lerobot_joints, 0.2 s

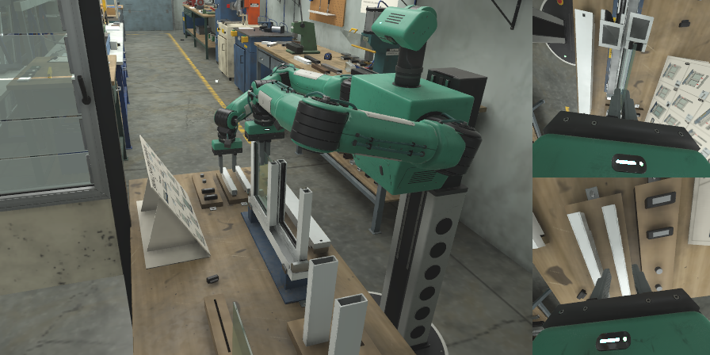R joints 89 74 -105 110 -96 75 -54, 499 -435 890, 0 0 -100, 100 1 0, 40. L joints 105 8 -94 102 104 -85 3, 459 -85 1074, 0 0 -100, 100 0 0, 4. Torso joints 645. Base. Camera 800 1012 1577, -27 -86 -44, -96 29 2
{"right_j1.pos": 89.1, "right_j2.pos": 74.4, "right_j3.pos": -105.1, "right_j4.pos": 110.0, "right_j5.pos": -96.0, "right_j6.pos": 74.8, "right_j7.pos": -53.9, "right_grip.pos": 36, "left_j1.pos": 105.4, "left_j2.pos": 8.2, "left_j3.pos": -93.9, "left_j4.pos": 102.4, "left_j5.pos": 104.4, "left_j6.pos": -85.0, "left_j7.pos": 3.3, "left_grip.pos": 3, "t1.pos": 645.0, "forward.pos": 0.0, "left.pos": 0.0, "turn_left.pos": 0.0}

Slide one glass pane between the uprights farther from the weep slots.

{"right_j1.pos": 89.1, "right_j2.pos": 74.4, "right_j3.pos": -105.1, "right_j4.pos": 110.0, "right_j5.pos": -96.0, "right_j6.pos": 74.8, "right_j7.pos": -53.9, "right_grip.pos": 36, "left_j1.pos": 105.3, "left_j2.pos": 8.1, "left_j3.pos": -94.0, "left_j4.pos": 102.3, "left_j5.pos": 104.3, "left_j6.pos": -85.0, "left_j7.pos": 3.3, "left_grip.pos": 18, "t1.pos": 644.9, "forward.pos": 0.1, "left.pos": -0.1, "turn_left.pos": 0.0}
